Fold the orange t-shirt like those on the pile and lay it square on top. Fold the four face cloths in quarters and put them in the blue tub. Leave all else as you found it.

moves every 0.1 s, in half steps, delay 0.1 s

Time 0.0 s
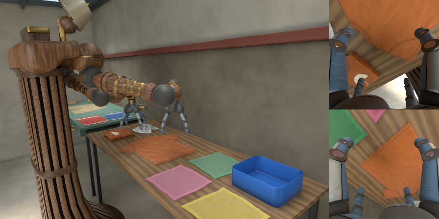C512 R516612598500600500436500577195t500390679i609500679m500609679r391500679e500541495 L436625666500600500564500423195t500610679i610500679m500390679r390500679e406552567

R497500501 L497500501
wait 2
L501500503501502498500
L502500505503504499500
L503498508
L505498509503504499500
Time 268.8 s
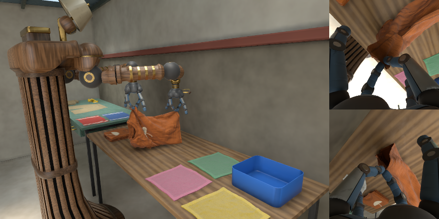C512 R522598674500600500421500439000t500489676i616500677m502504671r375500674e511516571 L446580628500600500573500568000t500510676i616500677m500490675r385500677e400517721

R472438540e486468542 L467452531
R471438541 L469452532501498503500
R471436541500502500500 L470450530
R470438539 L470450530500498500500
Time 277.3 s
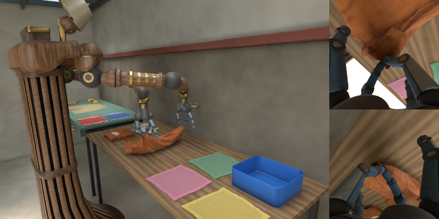C512 R537627660500600500418500442000t500489676i616500677m502504671r375500674e512532563 L466624603499600500570500572000t500510676i616500677m500490675r385500677e420533695

R529546459 L530548457499498497500e522526451
R528544460 L526546459
R527540462 L526544461499498497500
R526538464 L526542461
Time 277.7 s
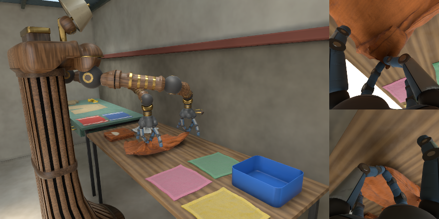C512 R544637651500600500418500442000t500489676i616500677m502504671r375500674e512536557 L473635594500600500569500572000t500510676i616500677m500490675r385500677e425539684

R526538466 L525540463498498499500
R523536467e497516488 L524536465
R523532467e498514490 L521536466501498498500
R522528468e498514490 L520532468
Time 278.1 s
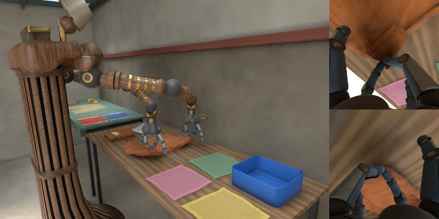C512 R550645644500600500418500442000t500489676i616500677m502504671r375500674e512541553 L478643586499600500568501573000t500510676i616500677m500490675r385500677e428545673

R519528469 L518530469
R518524473 L518528473
R516522477 L516524477499498497500
R513520478 L512522479
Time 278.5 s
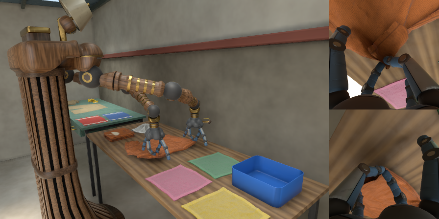C512 R555651637500600500418500442000t500489676i616500677m502504671r375500674e511544551 L483650579499600500568500574000t500510676i616500677m500490675r385500677e430549664

R511516481 L510518480e504506473
R505508489 L503510488
L500502496
hold
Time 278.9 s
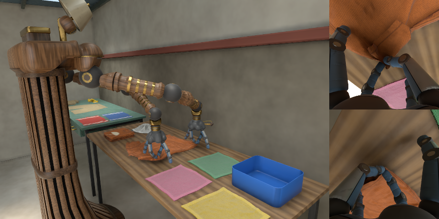C512 R558654634500600500418500442000t500489676i616500677m502504671r375500674e511547549 L485653576500600500567500574000t500510676i616500677m500490675r385500677e430551658

hold
hold
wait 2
R496498503
hold
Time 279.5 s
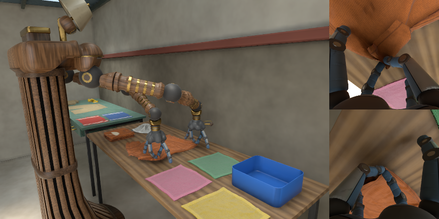C512 R558654634500600500418500442000t500489676i616500677m502504671r375500674e511546549 L485653576500600500567500574000t500510676i616500677m500490675r385500677e430551658

hold
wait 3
R496492503 L494494504500502500500
R492484507500498500500 L488486507500504500500
R488478510 L481478511500508500500
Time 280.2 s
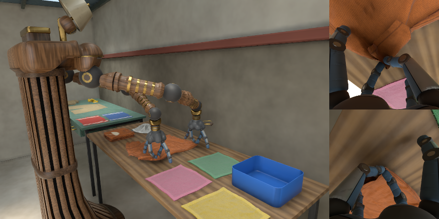C512 R557654635500600500418500442000t500489676i616500677m502504671r375500674e511546549 L485652576500600500567500574000t500510676i616500677m500490675r385500677e430551659

R487478514500498500500 L479478512500510500500
R486478515500498500500 L480478515500510500500
R482478518500496500500e504482511 L479480516500510500500
R479480521 L477484520500512500500
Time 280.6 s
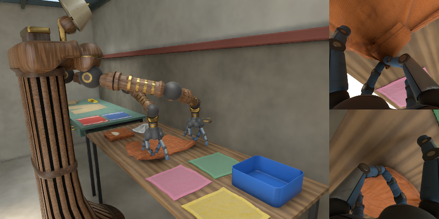C512 R555649637500600500419500441000t500489676i616500677m502504671r375500674e512544549 L481648578501600500572500569000t500510676i616500677m500490675r385500677e430548664

R478482523500498500500 L475486519499514502500e496486527
R475484528500498500500 L474488521499514502500
R472486531500498500500 L476490522500514500500
R469492532500498500500 L475494524500516500500
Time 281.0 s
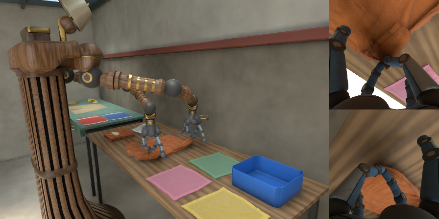C512 R551645642500600500421500439000t500489676i616500677m502504671r375500674e512541552 L476644583500600499579500562000t500510676i616500677m500490675r385500677e429545671

R471496533500498500500 L474496525502518501500
R470502534500498500500 L473502529502516501500
R467506535500498500500e496502531 L472506531500516500500e489496532
R468512533500498500500e496504531 L470510530499516502500e489494532
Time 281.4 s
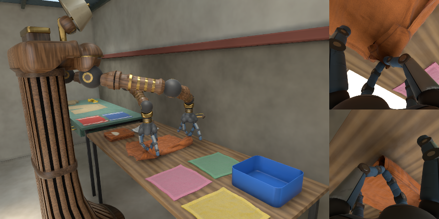C512 R545644650500600500422500438000t500489676i616500677m502504671r375500674e512541556 L471643588501600500586499551000t500510676i616500677m500490675r385500677e426544678

R472514531500498500500e494508526 L472514531499516502500
R474518525500498500500 L473518529500514500500
R480518523 L475518528500514500500
R481522522 L477520524502512501500
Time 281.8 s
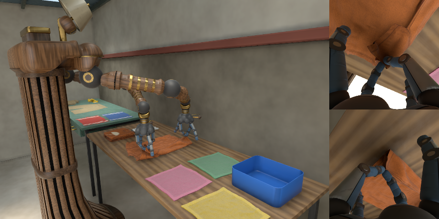C512 R539647656500600500422500437000t500489676i616500677m502504671r375500674e511543562 L466646595500600500591500541000t500510676i616500677m500490675r385500677e424543685

R482524518 L479524521502510501500
R484524514 L480526517500508500500
R487522514 L486524515500508500500
R490520511 L487520514500506500500
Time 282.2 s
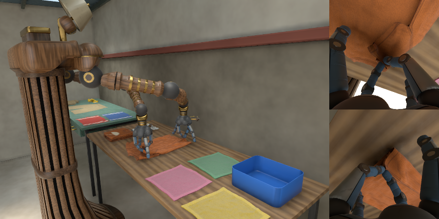C512 R536652660500600500422499437000t500489676i616500677m502504671r375500674e509546566 L461651599500600500594500533000t500510676i616500677m500490675r385500677e421546689

R492516507 L488518510500506500500
R494510504 L493512505
hold
hold
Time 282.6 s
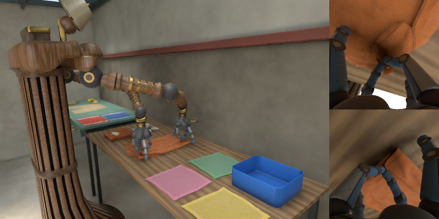C512 R534656662500600500422499437000t500489676i616500677m502504671r375500674e508548568 L459655602500600500596500529000t500510676i616500677m500490675r385500677e420547690

hold
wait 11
L500500496
R498502499 L505500489
R498504499 L508502484
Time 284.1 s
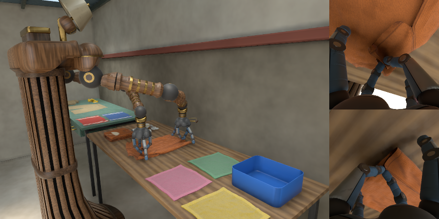C512 R534656662500600500422500437000t500489676i616500677m502504671r375500674e508548568 L460655601500600500596500529000t500510676i616500677m500490675r385500677e420547690

R501504498 L510502480
R501504498 L510502480e511500478
R501504498 L511502481e510498480
L508502484e508500484
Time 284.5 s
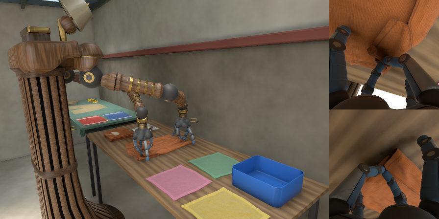C512 R535656662500600500423500437000t500489676i616500677m502504671r375500674e508549568 L462655597500600500596500529000t500510676i616500677m500490675r385500677e422548686

R498502499 L504502487
L504500493
R498500499
hold
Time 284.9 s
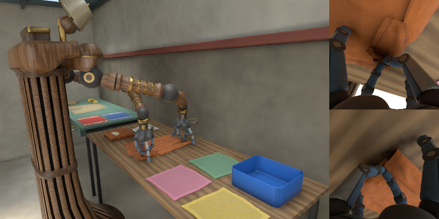C512 R535657662500600500423500437000t500489676i616500677m502504671r375500674e508549568 L464655595500600500596500529000t500510676i616500677m500490675r385500677e423548683

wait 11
L497502501t500488492i503500499m500519487r496500499
Lt500495497i514500492m500508495r486500493
Lt500506502i521500487m500494502r476500486
L496500503t500509503i526500482m500490504r478500486
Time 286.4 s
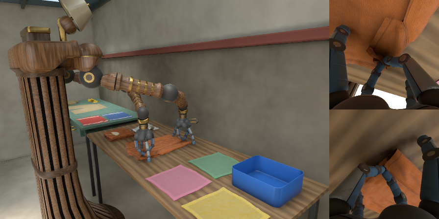C512 R535657661500600500423500437000t500489676i616500677m502504671r375500674e508549568 L464655595500600500596500529001t500511676i620500675m500490675r380500675e423548683

Lt500510503m500489504r484500489
Lt500505502i511500492m500493503r490500492
Lt500501500i503500498m500498501
Li501500499
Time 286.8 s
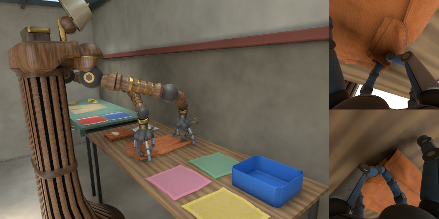C512 R535657662500600500423500437000t500489676i616500677m502504671r375500674e508549568 L464655595500600500596500529020t500520679i645500658m500481679r357500660e423548683

Lt500502499m500498499
Lt500503500
hold
hold
